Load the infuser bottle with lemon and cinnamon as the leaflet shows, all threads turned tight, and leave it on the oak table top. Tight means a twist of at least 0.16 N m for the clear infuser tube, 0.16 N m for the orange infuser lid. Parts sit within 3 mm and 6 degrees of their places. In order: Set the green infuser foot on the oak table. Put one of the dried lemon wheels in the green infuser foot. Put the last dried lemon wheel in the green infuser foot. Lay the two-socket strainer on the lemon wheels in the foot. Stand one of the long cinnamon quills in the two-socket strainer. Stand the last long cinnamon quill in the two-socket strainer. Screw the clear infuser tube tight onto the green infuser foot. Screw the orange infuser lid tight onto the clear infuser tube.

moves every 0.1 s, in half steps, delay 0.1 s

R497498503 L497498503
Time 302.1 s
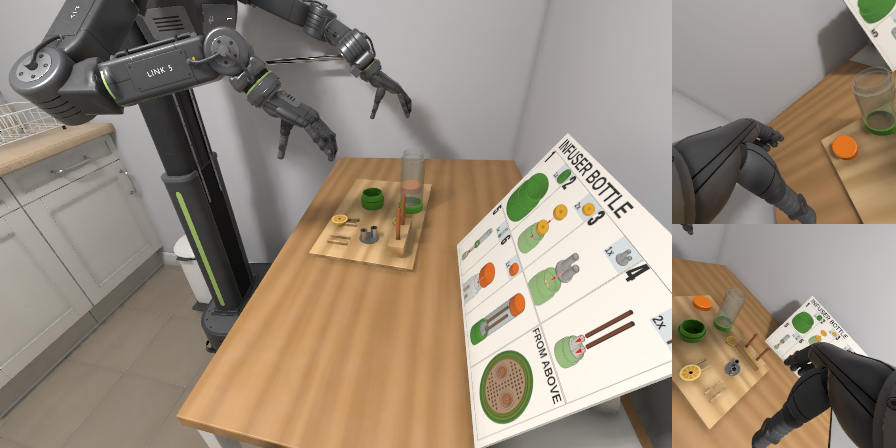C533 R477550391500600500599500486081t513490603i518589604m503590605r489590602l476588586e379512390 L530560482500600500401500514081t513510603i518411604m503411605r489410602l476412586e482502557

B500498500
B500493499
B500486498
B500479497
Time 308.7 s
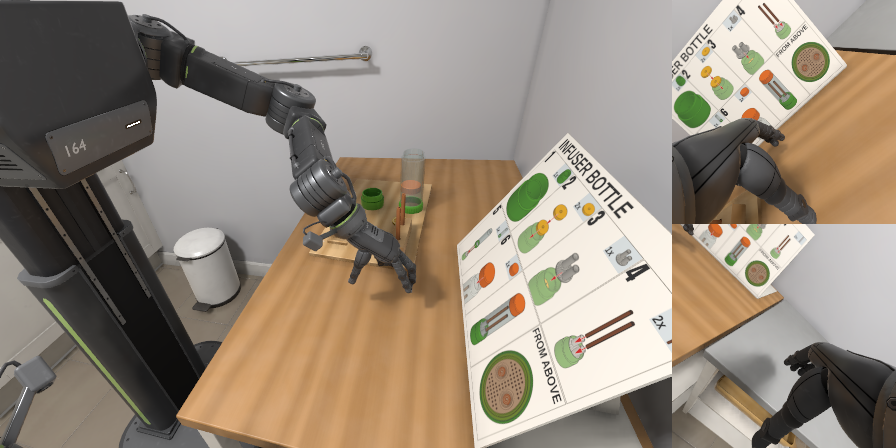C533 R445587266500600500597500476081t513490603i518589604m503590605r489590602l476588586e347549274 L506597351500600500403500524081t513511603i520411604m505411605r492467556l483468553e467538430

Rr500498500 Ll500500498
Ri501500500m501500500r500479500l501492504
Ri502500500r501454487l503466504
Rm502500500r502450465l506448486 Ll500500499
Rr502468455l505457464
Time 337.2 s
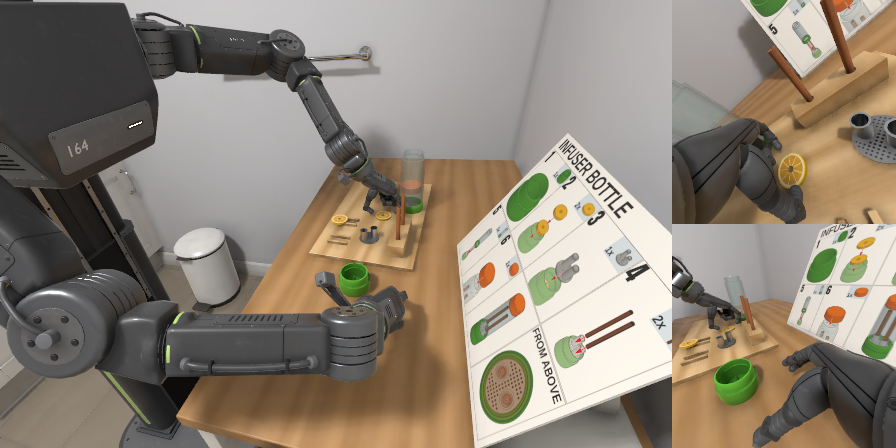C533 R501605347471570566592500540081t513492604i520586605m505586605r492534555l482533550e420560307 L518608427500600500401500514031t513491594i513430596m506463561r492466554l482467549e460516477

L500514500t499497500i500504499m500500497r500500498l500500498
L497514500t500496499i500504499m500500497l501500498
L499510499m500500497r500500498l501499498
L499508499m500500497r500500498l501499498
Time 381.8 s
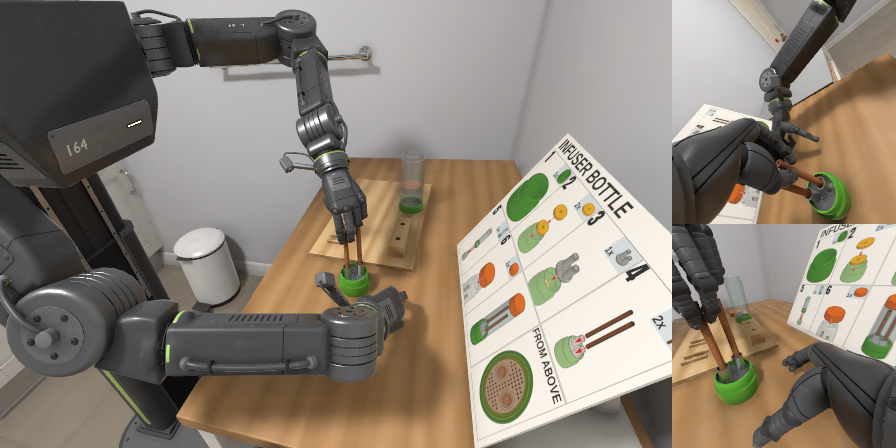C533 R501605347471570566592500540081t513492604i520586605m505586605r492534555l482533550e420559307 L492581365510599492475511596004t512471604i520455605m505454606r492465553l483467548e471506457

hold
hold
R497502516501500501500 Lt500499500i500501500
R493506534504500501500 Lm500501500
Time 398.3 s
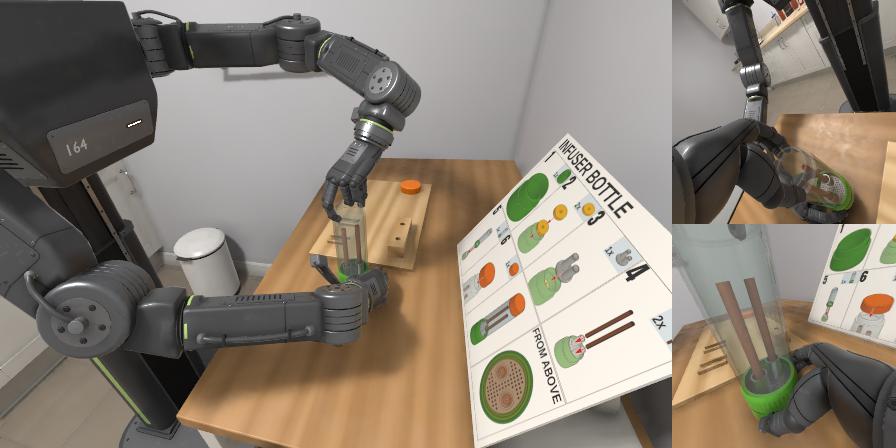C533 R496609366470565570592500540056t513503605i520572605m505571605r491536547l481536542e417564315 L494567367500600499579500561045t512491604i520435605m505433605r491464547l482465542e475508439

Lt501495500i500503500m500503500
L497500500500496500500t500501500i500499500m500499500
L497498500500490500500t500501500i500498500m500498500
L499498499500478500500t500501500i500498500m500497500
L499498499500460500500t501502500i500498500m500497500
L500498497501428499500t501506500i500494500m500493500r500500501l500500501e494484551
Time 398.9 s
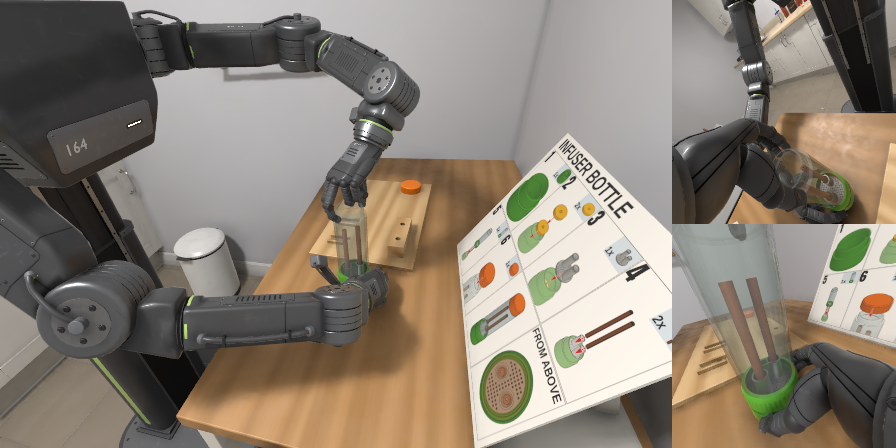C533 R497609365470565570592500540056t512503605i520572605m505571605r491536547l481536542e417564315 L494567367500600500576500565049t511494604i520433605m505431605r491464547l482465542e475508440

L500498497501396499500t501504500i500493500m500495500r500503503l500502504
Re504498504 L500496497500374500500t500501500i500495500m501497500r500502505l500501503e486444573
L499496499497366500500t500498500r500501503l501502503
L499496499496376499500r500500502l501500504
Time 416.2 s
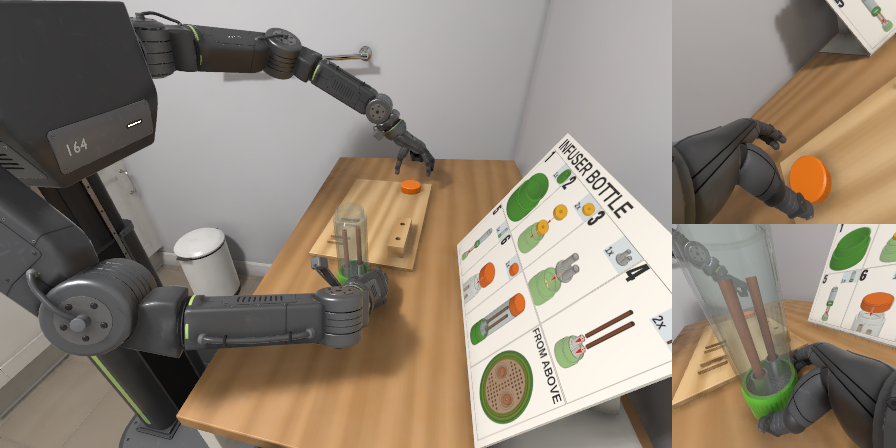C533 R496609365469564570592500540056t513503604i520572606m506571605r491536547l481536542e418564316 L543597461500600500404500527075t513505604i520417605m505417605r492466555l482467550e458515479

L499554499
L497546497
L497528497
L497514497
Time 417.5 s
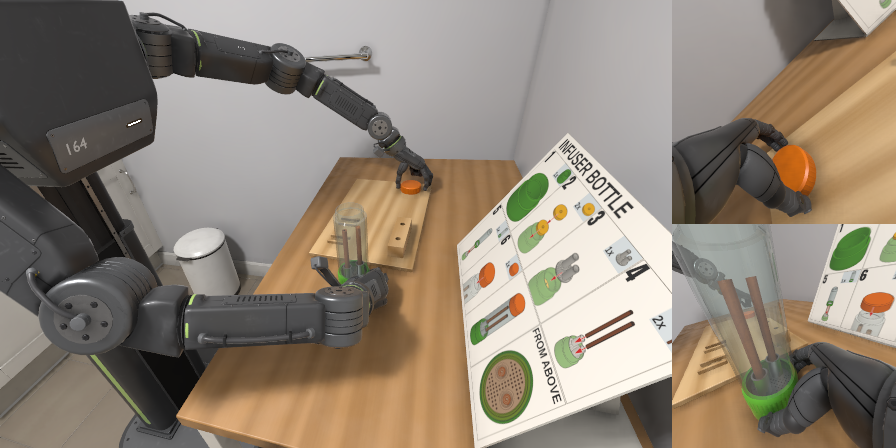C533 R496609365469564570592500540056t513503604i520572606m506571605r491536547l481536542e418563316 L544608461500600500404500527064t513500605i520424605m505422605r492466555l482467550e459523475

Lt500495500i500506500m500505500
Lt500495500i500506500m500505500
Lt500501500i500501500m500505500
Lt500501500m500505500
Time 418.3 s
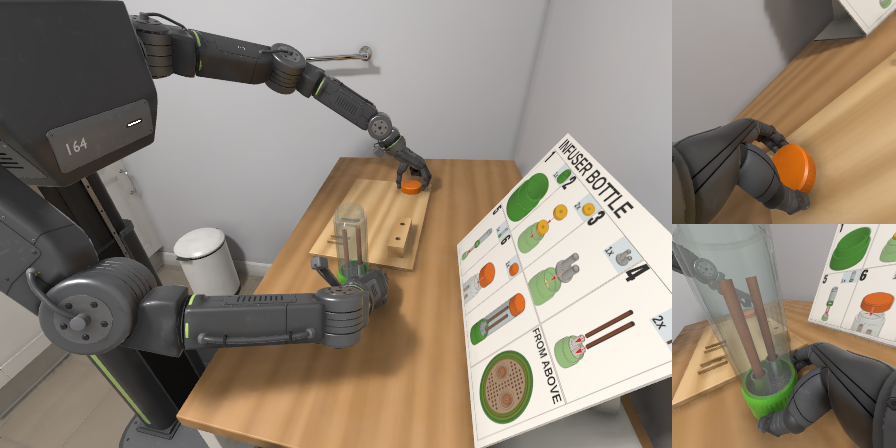C533 R496609365469564570592500540056t513503604i520572606m506571605r491536547l481536542e418563316 L544608461500600500404500527053t513496605i520430605m505430605r492466555l482467550e459523475

L497476495500498500500r500500498l501500498
L494452489500494500500t503465493i498519497m499517496r500500498l501500498
L481432467500490500500i499520497r500500498
L466422442500484503500r500500498l500500498e499408526
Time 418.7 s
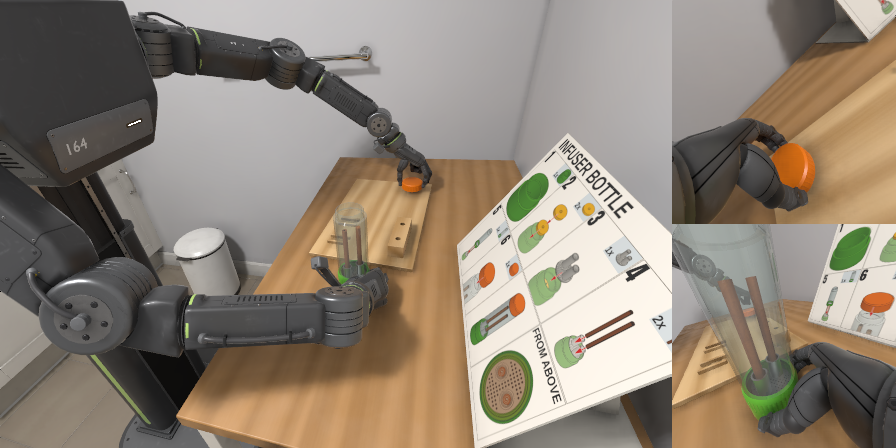C533 R496609365469564570592500540056t513503604i520572606m506571605r491536547l481536542e418563316 L544604460500600500403500525051t512494605i520430605m505430605r492466552l483467547e460520476

L450422415500478503500e489428530
L442428397499470501500t503465492i498519497r500500498l500500498e487456526
L440430384501464499500
L440432379500458497500m500516496r500500498l500499498
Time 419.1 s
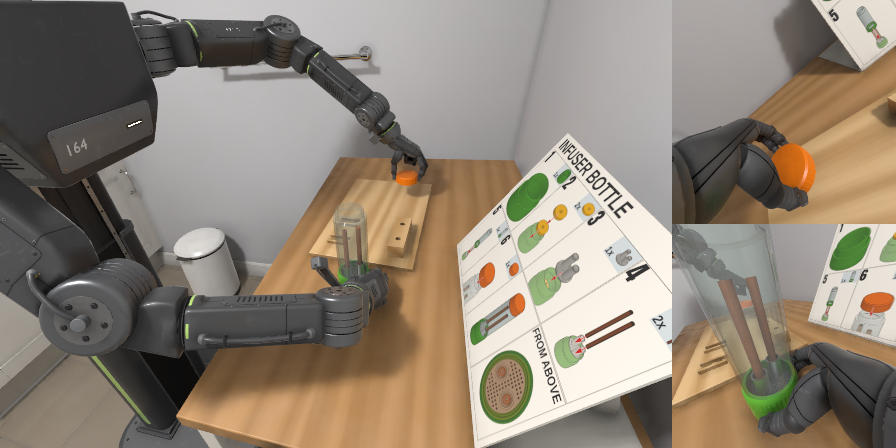C533 R496609365469564570592500540056t513503604i520572606m506571605r491536547l481536542e418564316 L536593447499600500401499513051t512494605i520431605m505431605r492466550l482467545e458508480

Rt501534494 L441436380500454497500
L441442386500450497500
L444446391501450499500r500499499l500499499e536484451
L446448398500448500500e544480432
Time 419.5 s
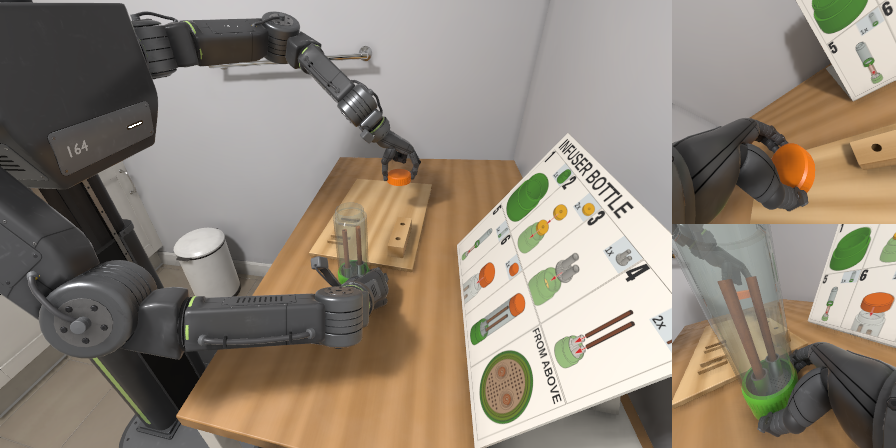C533 R496609365469564570592500540056t513503604i520572606m506571605r491536547l481536542e418564315 L528583429500600500401500488051t512494604i520431605m505431605r492466548l482466543e459506480

L448450399500448500500e550472424
Re505490507 L448454402501448501500e549460410
L446454401501450501500r499499499l500499500e549444391
L446454401501450501500e545432374
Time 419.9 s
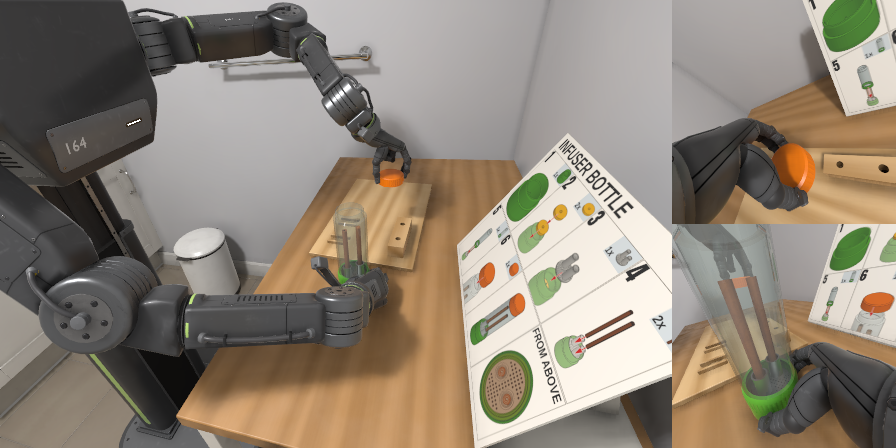C533 R496609365469564570592500540056t513503604i520572606m506571605r491536547l481536542e418563316 L520576414501600499408500461051t512494604i520431605m505431605r492465548l482466543e466502469

L445450397501450501500e536414358
L443446393501448501500e522400340
L440442387501450501500e505396330
L436440383501452501500e488402325
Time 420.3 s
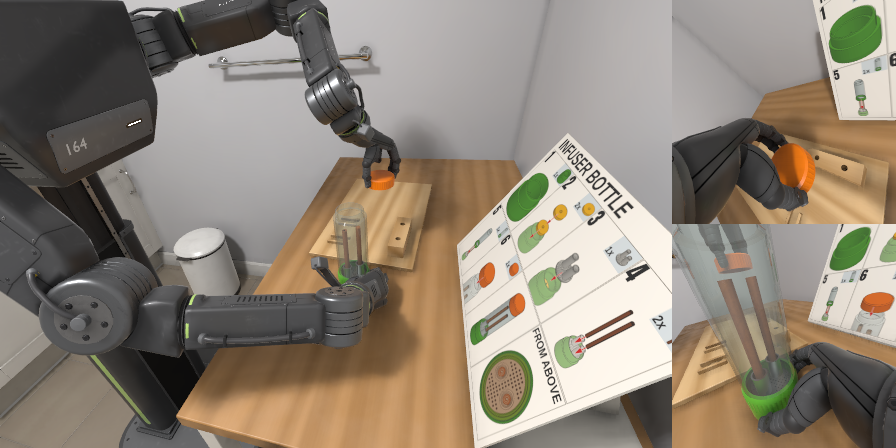C533 R496609365469564570592500540056t513503604i520572606m506571605r491536547l481536542e418564316 L512568397501600499422500438051t512494604i520431605m505431605r491464547l482465543e472490449

L434440379501458501500e471414329
L434444379501462501500e457428338
L438460386501470501500e455452355
L443482398500476503500e459478375
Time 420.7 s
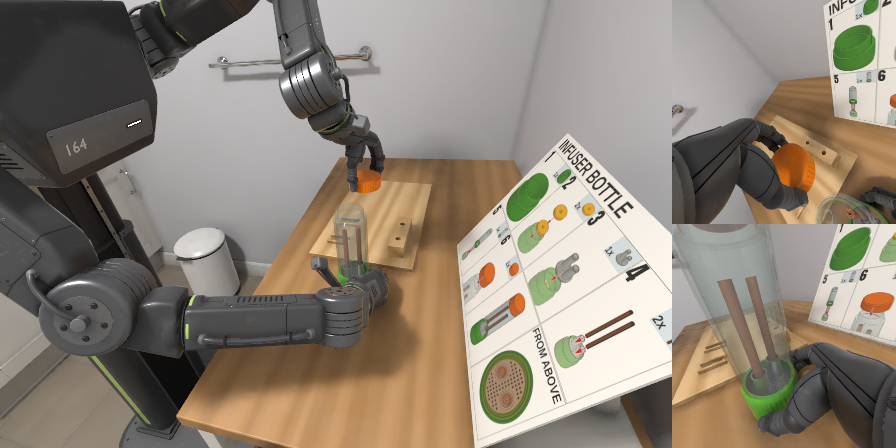C533 R496609365469564570592500540056t514503604i520572606m506571605r491536547l481536542e418564316 L502559379501600500438501422051t512494604i520431605m505431605r491464547l482465543e469475423

L459508426500484503500
L475528456499490501500
L488528481
L494518495
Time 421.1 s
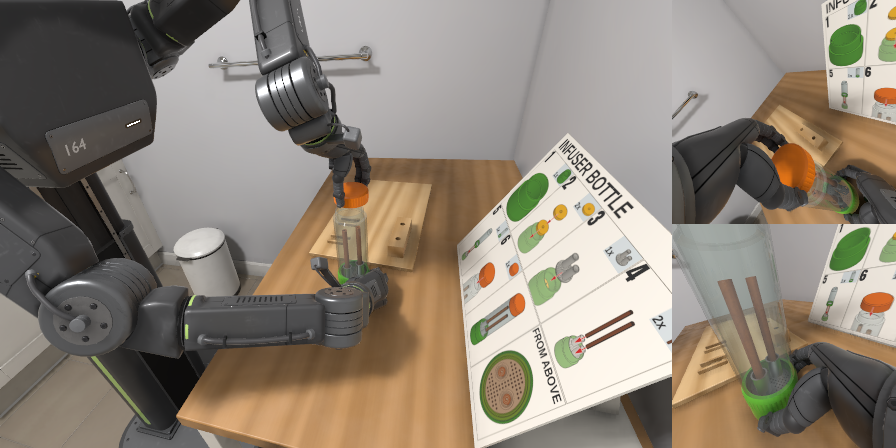C533 R496609365469564571592500540056t514503604i520573606m506571605r491536547l481536542e418564316 L497560367500600500445500416051t512494604i520431605m505431605r491464547l482465543e464473407

L497506500500498500500
hold
L499500501
hold
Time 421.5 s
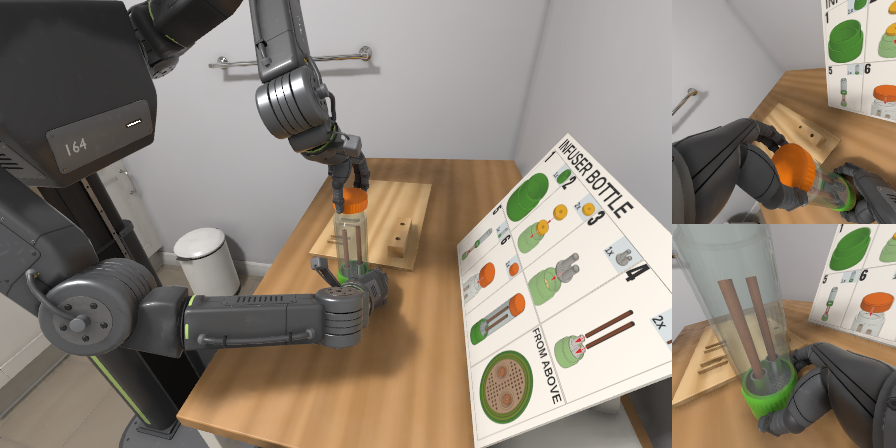C533 R496609365469564570592500540056t514503604i520573606m506571605r491536547l481536542e418564316 L496562367500600500446500416051t512494604i520431605m505431605r491464547l482465543e465475406

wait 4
L499500504
hold
L499500504
hold
hold
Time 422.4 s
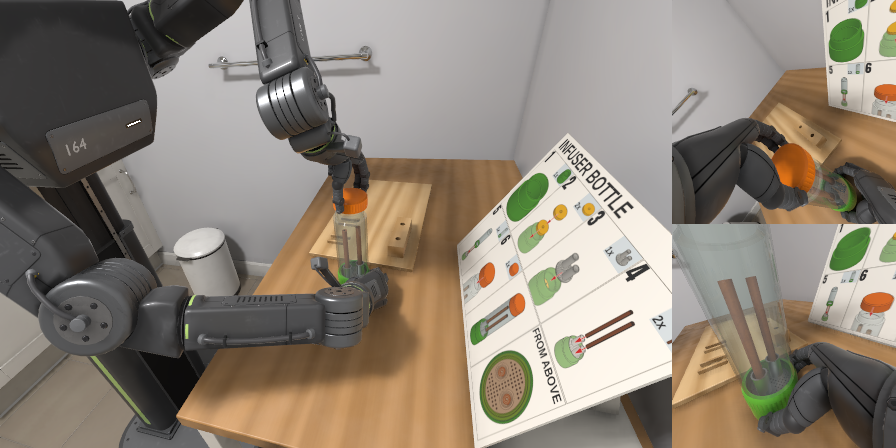C533 R496609365469564570592500540056t514503604i520573606m506571605r491536547l481536542e418564316 L496562367500600500446500416051t512494604i520431605m505431605r491464547l482465543e465475406

L499500501
L497504500
L496508502
L494512500
L496512502
L497514500
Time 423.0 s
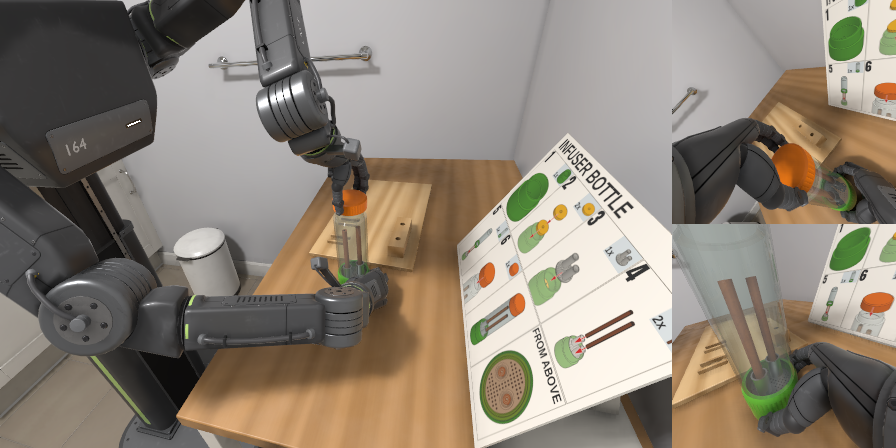C533 R496609365469564570592500540056t514503604i520573606m506571605r491536547l481536542e418564316 L496563367500600500446500416051t512494604i520431605m505431605r491464547l482465543e465475406

L499514501e507518501
L499514501e509520502
L499514501
L499510501
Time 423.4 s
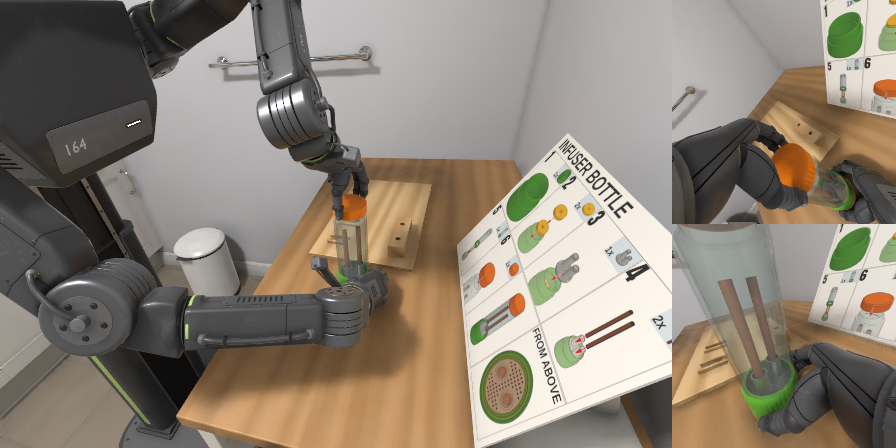C533 R496609365469564570592500540056t514503604i520573606m506571605r491536547l481536542e418564316 L496566367500600500446500416051t512494604i520431605m505431605r491464547l482465543e466477405

hold
R499498501 L499500501
hold
hold
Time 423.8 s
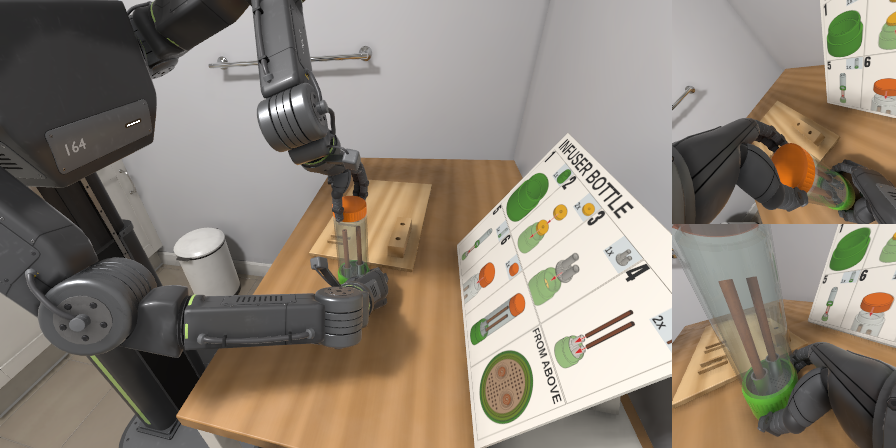C533 R496609365469564570592500540056t513504604i520573606m506572605r491536547l481536542e418563316 L496566367500600500446501416051t512494604i520431605m505431605r491464547l482465543e466478406

hold
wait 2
L497500500499516501500
L497500500499532501500
L497500500499560501500
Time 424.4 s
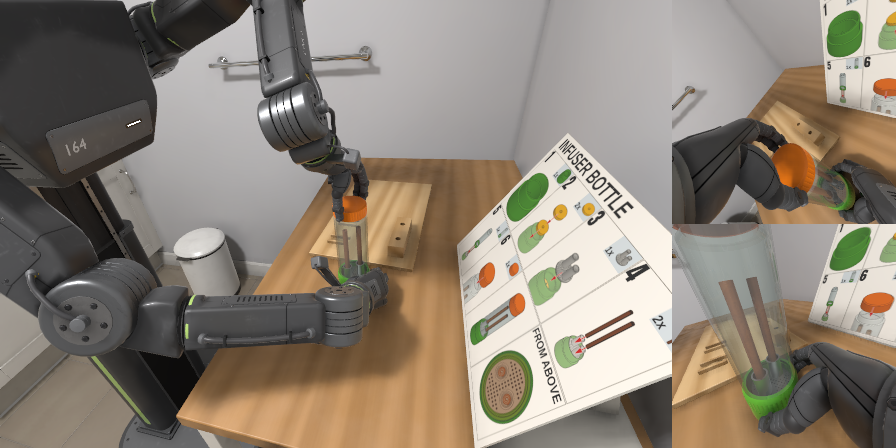C533 R496609365469564570592500540056t513504604i520573606m506572605r491536547l481536542e418564316 L496566367500600500445500416051t512494604i520431605m505431605r491464547l482465543e466478406

L499500501499584499500e510482549
L499500501500612500500e518488578
L497502500499630501500e533516616
R499500501 L497502500499642501500e538540647
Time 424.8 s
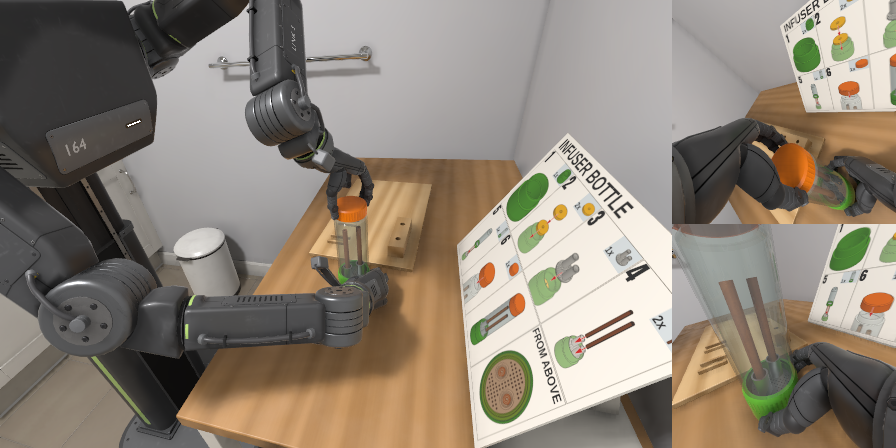C533 R496609365469564570592500540056t513504604i520573606m506572605r491536547l481536542e418564316 L496566367500600500417500444051t513494604i520431605m505431605r491464547l482465543e467475412

L497502500497646500500e533554661
L497500500497648500500e520558658
L497502500497650500500e507554646
L496502502497650500500e497546621
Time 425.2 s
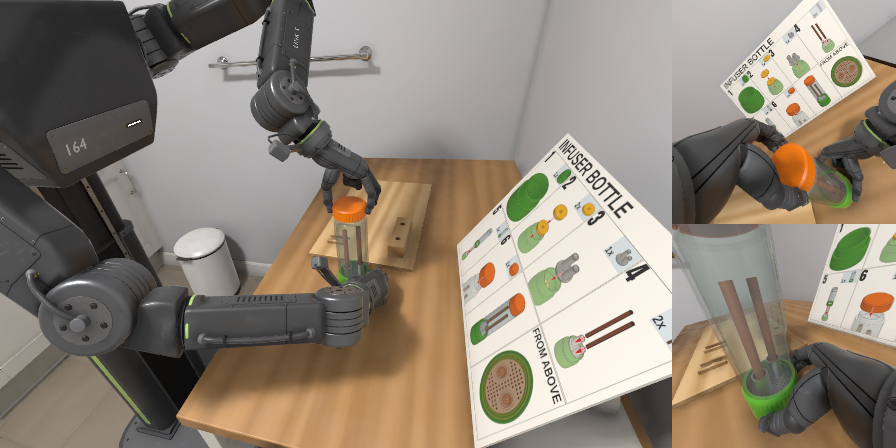C533 R497609365469564570592500540056t513503604i520572606m506572605r491536547l481536542e418564316 L496566367499600501402499518051t513494604i520431605m505431605r491464547l482465543e472481435

L495502503497648500500e492518578
L497502503496630499500t501465493i498520497m501516496
L501500501496608499500e496494510
L504500498496588499500
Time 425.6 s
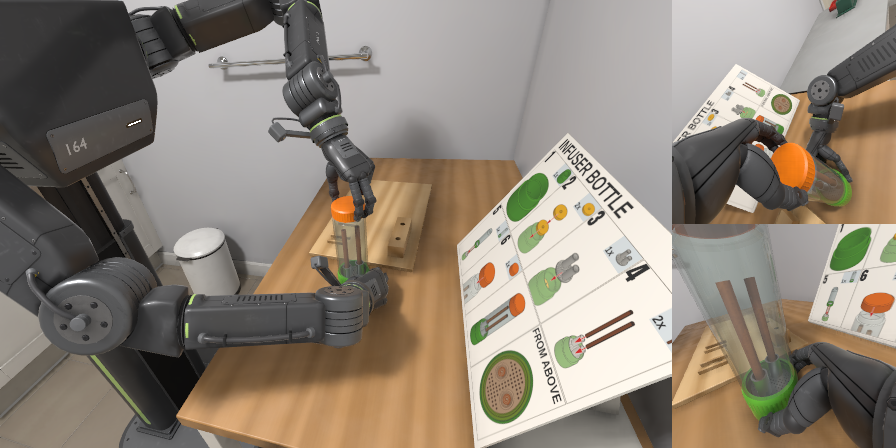C533 R496609366469564570591500540056t513503604i520572606m506572605r491536547l481536542e418563316 L495566367499600502444498583051t513494604i520430605m505430605r491464547l482465543e471485450

L504502498497586500500
L500502500499602501500
L497500503499620501500
L497502503497636503500e515602460
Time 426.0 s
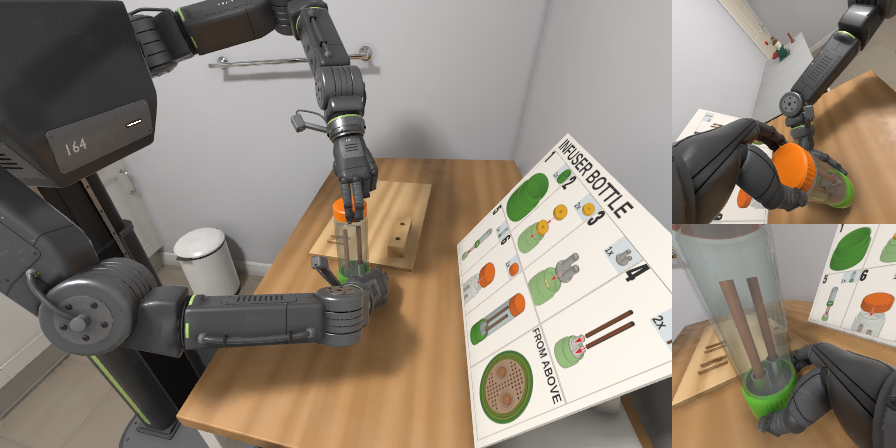C533 R497609366469564570592500540056t513504604i520573606m506572605r491536547l481536542e418563316 L496567367501600502491498600051t512494604i520431605m506430605r491464547l482465543e472492453

L496502502496640504500
L494502500496626504500
L496500499497602503500
L496500499499566501500
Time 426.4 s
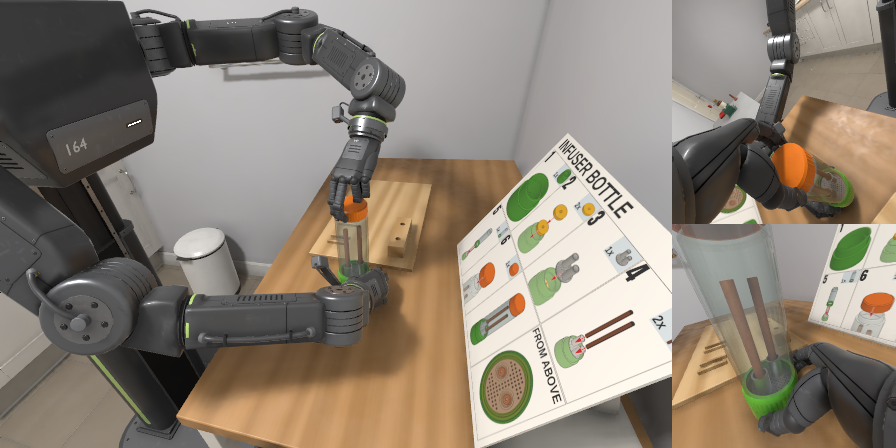C533 R497609366469564570592500540056t513504604i520573606m506572605r491536547l481536542e418564316 L496567367501600500559500581051t512494604i520431605m506430605r491464547l482465543e474506446

Lt504465492
hold
hold
hold
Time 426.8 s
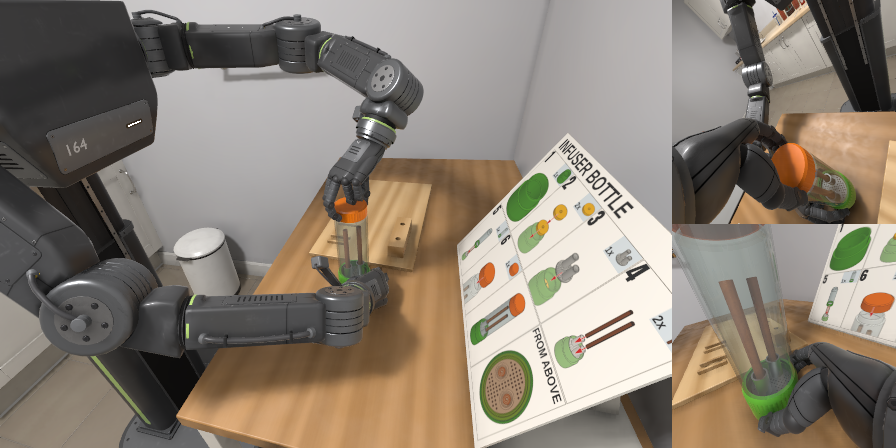C533 R497609366469564570592500540056t513504604i520573606m506572605r491536547l481536542e418564316 L495567367500600499579501561051t513494604i520431605m506430605r491464547l482465543e475508439

Lt502467494i498519497m500515497
Lt501484499i499509499m500508499e501492493
Lt500501500i500500501m500501500
L499500501500496500500i500499500m500499500
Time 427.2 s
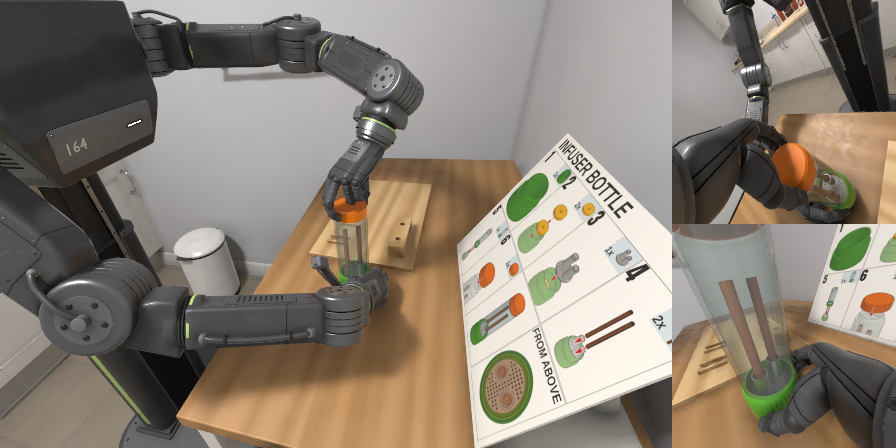C533 R497609365469564570592500540056t513504604i520573606m506572605r491536547l481536542e418564316 L495567367500600499579501561052t513495605i520430605m506430605r491464547l482465543e475508438

L499500501500490500500t500501500i500498500m500498500
L499500501500478500500t500501500i500498500m500498500
L497500500500460500500t500503500i500497500m500497500
L497500500500428500500t500507500i500492500m500492500r500502502l500500502
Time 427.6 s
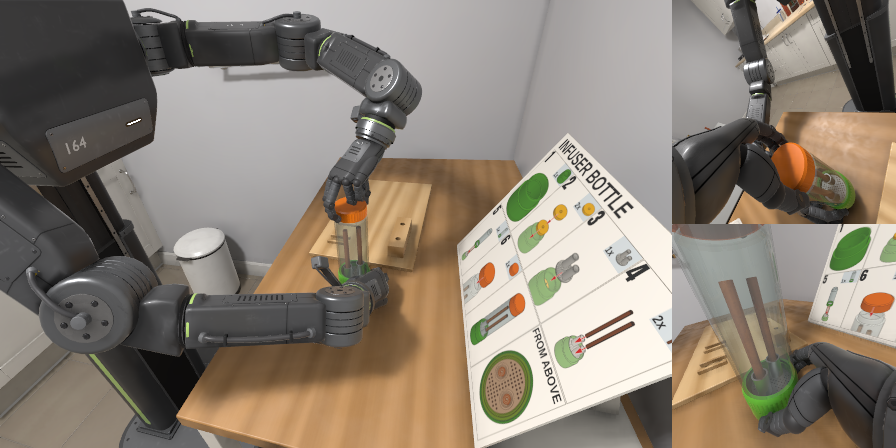C533 R497609365469564570592500540056t513504604i520573606m506572605r491536547l481536542e418563316 L495567367500600500575500566057t513497604i521427606m506427605r491464547l482465543e475507439

L500498500500396500500t500506500m500492500r500502505l500502504e490470577
L500498500500374500500t500503500r500502505l501503504
L500496500500366500500i499498500r500500503l501502504
L496496499497378500500t500499500r500500502l500500502e487400523
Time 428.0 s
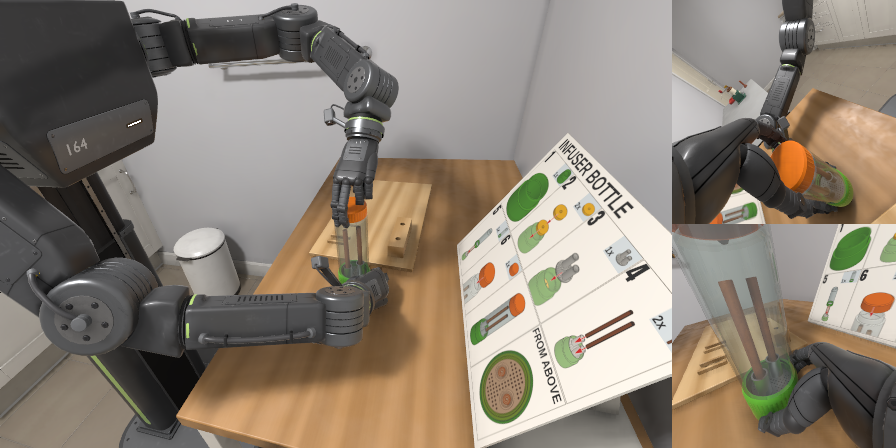C533 R497609365469564570592500540056t513504604i520573606m506572605r491536547l481536542e418564316 L496567367501600502530498595071t513503604i520420606m506419605r491467552l482467547e473503450

L494494497494398500500t500499500l500500502
L494496497494414500500r500500502
L492498500497420503500e493434475
L493498502500408503500r500500502l501500501e500500500
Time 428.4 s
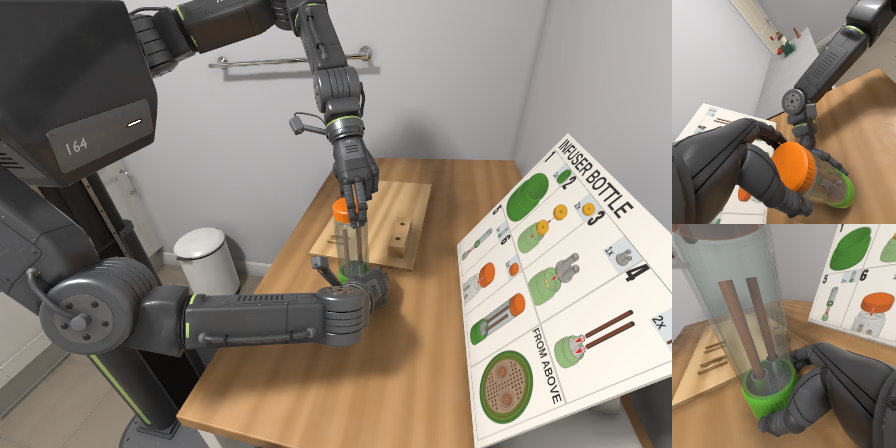C533 R497609365469564570592500540056t513504604i520573606m506572605r491536547l481536542e418563316 L496567367501600501473499596071t513502604i520419606m506419605r491466554l482467549e471487451

L497498500499392501500
L506494500497374497500m499500500
L507492498497364495500e516544458
L504494498497358495500e516518423
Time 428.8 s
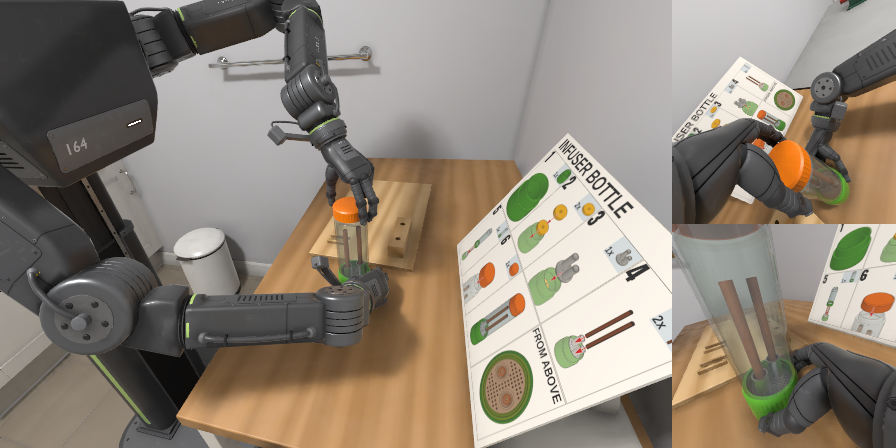C533 R497609366469564570592500540056t513503604i520573606m506572605r491536547l481536542e418563316 L495567367498600501425497567071t513502604i520419606m505419605r491466555l482467550e472489450

L500496497500356497500e511484389
L499498499503356497500e499454357
L497496500504356498500e483432337
L499496501505356497500e467430333
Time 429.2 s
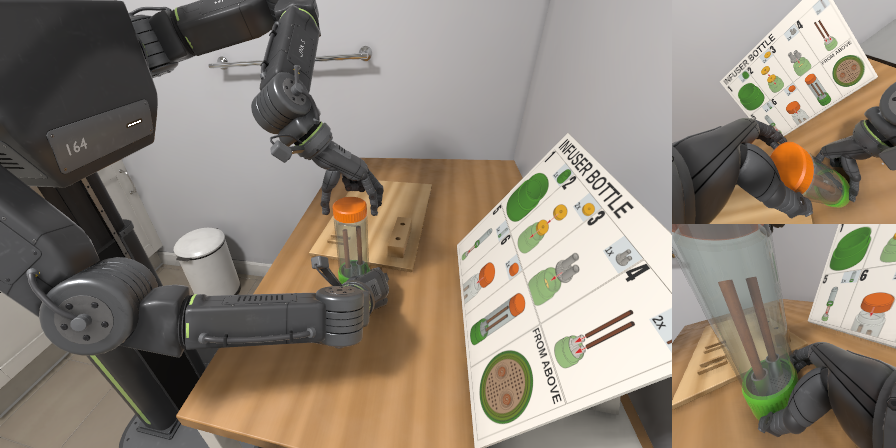C533 R497609365469564570592500540056t513504604i520573606m506572605r491536547l481536542e418563316 L496567367498600499400498496071t513502604i520419606m505419605r491466555l482467550e474489437

L497494503505358497500e459446345
L497494500503374497500e462472377
L496494499501396499500e468488407
L496496499501432499500
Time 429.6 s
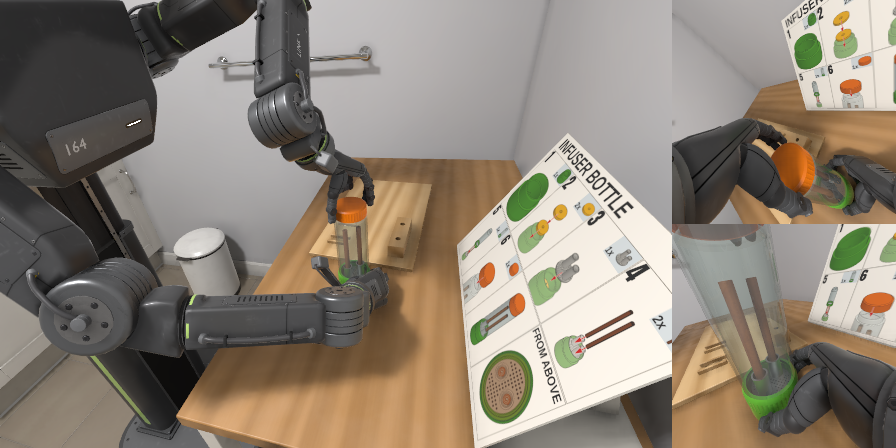C533 R497609365469564570591500540056t513504604i520573606m506572605r491536547l481536542e418563316 L496567367500600499429499430071t513502604i520419606m505419605r491466555l482467550e469479413

hold
L497498500
hold
hold
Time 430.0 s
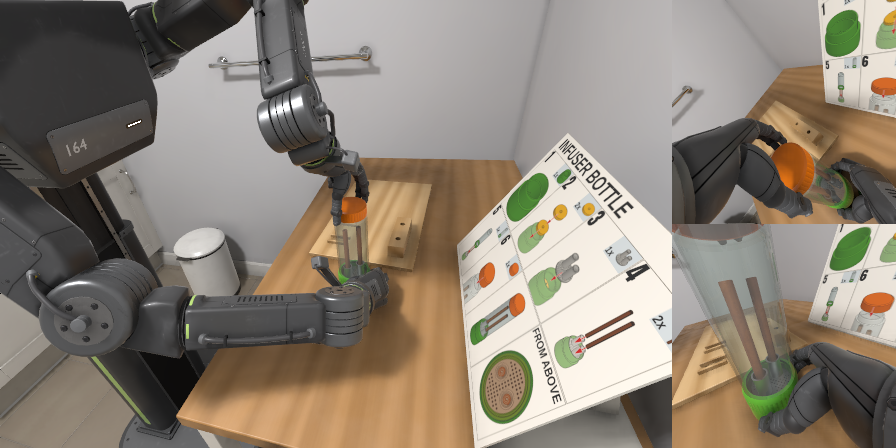C533 R497609365469564570592500540056t513504604i520573606m506572605r491536547l481536542e418564316 L496567367500600500446500416071t513502604i520419606m505419605r491466555l482467550e467479406

hold
Lt500495500i500504500m500505500
hold
Lt500495500m500505500
Lt500495500i500503500m500505500
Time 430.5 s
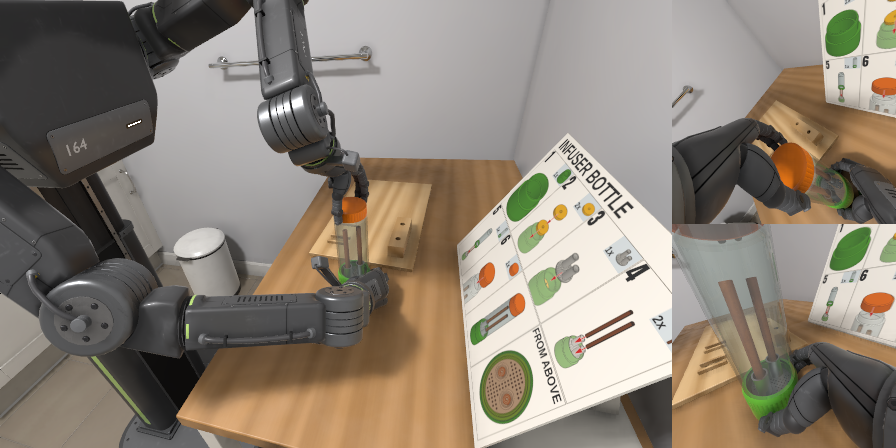C533 R497609365469564570592500540056t513504604i520573606m506572605r491536547l481536542e418564316 L496567367500600500446500416062t513498605i520422606m505423605r491466555l482467550e466479406

L499498501500502500500t500495500i500504500m500505500
L499498501500508500500t500495500m500505500
L499498501500526500500t500501500i500504500m500502500
L499500501500550500500i500504500m501500500
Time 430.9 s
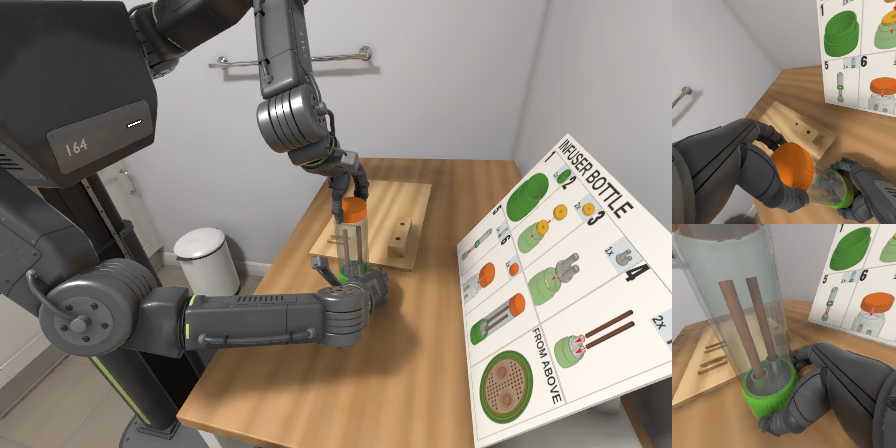C533 R497609365469564570592500540056t513504604i520573606m506572605r491536547l481536542e418564316 L496567367500600500444500417055t513495604i519426606m505428605r491466555l482467550e466479406

L499500501500582500500
L499500501500610500500t500493500i500501500m500503500e514480569
L497500500499628501500t500479498i500506499m500509498r500499498l500500498e530508607
L497498500499636501500t501467495i499512499m499515497r500500497e536528634
